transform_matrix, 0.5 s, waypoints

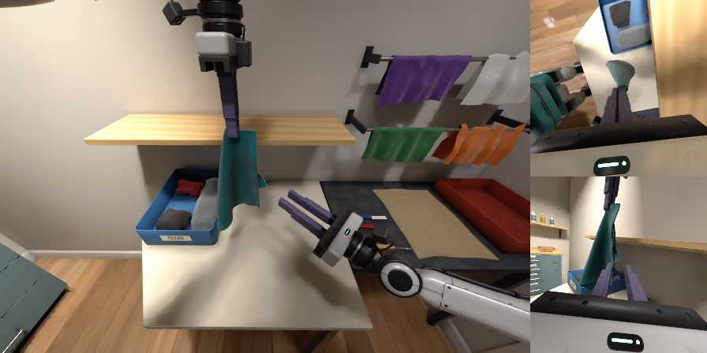R 481 -60 250, 67 73 11, 74 -67 0, 29. L 527 69 417, -4 0 -100, 99 -10 -4, 3. Base. Head 0 38. Camera 156 0 576, 79 0 -61, 0 -100 0
right matrix: -0.070 0.739 0.670 0.481 -0.080 -0.674 0.734 -0.060 0.994 -0.002 0.106 0.250; gripper: 0.029
left matrix: 0.097 0.995 -0.036 0.527 0.995 -0.097 0.004 0.069 0.001 -0.036 -0.999 0.417; gripper: 0.003
base: 0.000 0.000 0.000
head: -0.002 0.659

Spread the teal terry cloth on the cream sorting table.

right matrix: -0.073 0.739 0.670 0.499 -0.079 -0.674 0.734 -0.040 0.994 0.001 0.108 0.255; gripper: 0.020
left matrix: 0.094 0.995 -0.036 0.527 0.996 -0.094 0.004 0.070 0.001 -0.036 -0.999 0.417; gripper: 0.001
